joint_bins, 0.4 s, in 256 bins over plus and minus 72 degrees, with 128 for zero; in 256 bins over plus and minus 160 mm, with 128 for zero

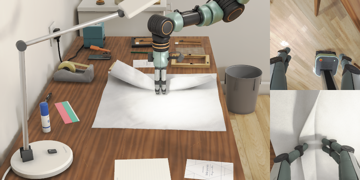R joints 8 35 82 35 -92 -49, 450 -464 737, -1 0 -100, 72 69 0, 36, tips 0 -27 144, 12 26 146, -12 27 146. L joints 26 0 85 0 -111 90, 544 238 818, 0 0 -100, 0 -100 0, 126, tips 0 75 145, 12 -74 147, -12 -74 147. Torso joints 695. Camera 1500 615 1429, -59 -69 -42, -75 66 -2

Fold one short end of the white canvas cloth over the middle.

131 127 132 127 122 130 113 128 121 129 128 137 129 128 137 128 128 128 128 128 128 128 255 128 128 128 128 128 128 128 128 128 128
